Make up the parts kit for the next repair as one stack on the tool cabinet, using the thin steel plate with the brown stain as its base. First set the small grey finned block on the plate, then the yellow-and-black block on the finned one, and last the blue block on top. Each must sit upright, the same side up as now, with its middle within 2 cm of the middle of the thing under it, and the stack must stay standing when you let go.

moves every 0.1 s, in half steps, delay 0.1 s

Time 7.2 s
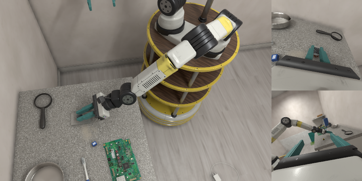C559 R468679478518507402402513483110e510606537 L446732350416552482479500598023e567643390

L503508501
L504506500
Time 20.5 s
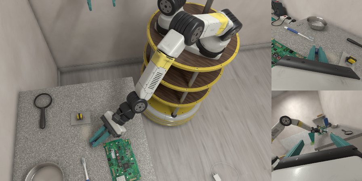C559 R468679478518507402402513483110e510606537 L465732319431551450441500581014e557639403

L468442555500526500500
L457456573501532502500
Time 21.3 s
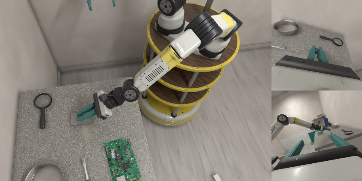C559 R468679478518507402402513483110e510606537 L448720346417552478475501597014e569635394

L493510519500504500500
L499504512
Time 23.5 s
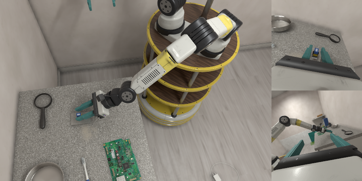C559 R468679478518507402402513483110e510606537 L446726350416552483479499598036e567639393

L528462507
L540452510
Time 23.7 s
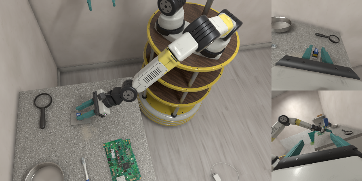C559 R468679478518507402402513483110e510606537 L447724351416552483479499598036e568637394

L557440513
L569436516
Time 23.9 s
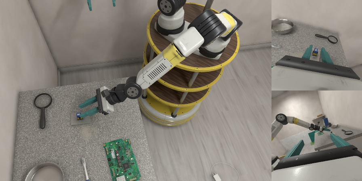C559 R468679478518507402402513483110e510606537 L452718352416551482479499598036e571631395

L568442517
L560456514
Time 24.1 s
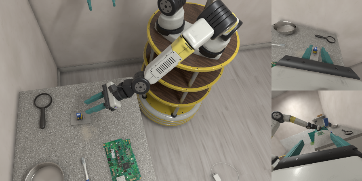C559 R468679478518507402402513483110e510606537 L460711353416551482479499598036e577623397

L543472511
L526484508
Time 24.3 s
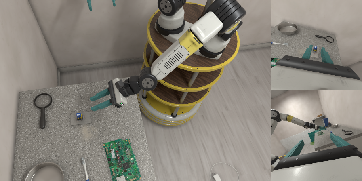C559 R468679478518507402402513483110e510606537 L465706354416551482479499598036e583618399

L513492505
hold
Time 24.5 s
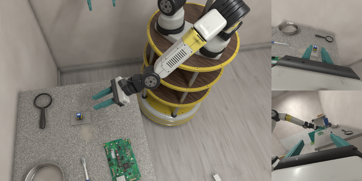C559 R468679478518507402402513483110e510606537 L467705355416551483479499598036e585616400

hold
hold
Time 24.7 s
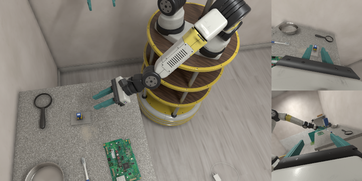C559 R468679478518507402402513483110e510606537 L467705355416552483479499598036e585615400

hold
hold
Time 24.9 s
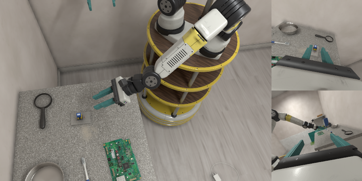C559 R468679478518507402402513483110e510606537 L467705355416552483479499598036e586615400

hold
hold
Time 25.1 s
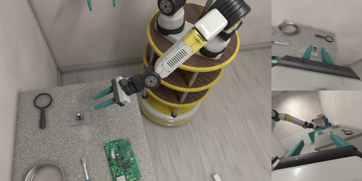C559 R468679478518507402402513483110e510606537 L467705355416552483479499598036e586615400

hold
hold
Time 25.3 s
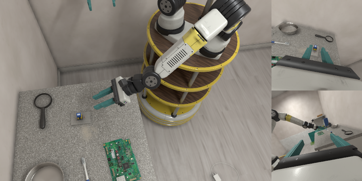C559 R468679478518507402402513483110e510606537 L467705355416552483479499598036e586615400

done
